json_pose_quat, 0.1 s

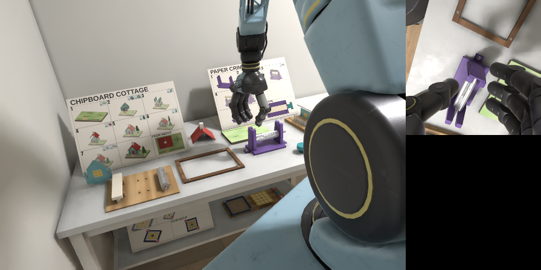R 567 -412 145, 0 0 -100, 100 -4 0, 42, tips 0 -33 176, 30 32 178, 0 32 178, -30 31 178. Camera 26 262 513, 70 -56 -44, -66 -74 -10
{"arm": {"position": [0.567, -0.412, 0.145], "rotation": [0.003, 0.721, 0.693, 0.000], "gripper": 0.042, "thumb": [0.000, -0.033, 0.176], "index": [0.030, 0.032, 0.178], "middle": [0.000, 0.032, 0.178], "ring": [-0.030, 0.031, 0.178]}}

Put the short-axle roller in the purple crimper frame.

{"arm": {"position": [0.586, -0.350, 0.146], "rotation": [0.000, 0.647, 0.763, -0.001], "thumb": [0.000, -0.034, 0.176], "ring": [-0.030, 0.032, 0.178]}}
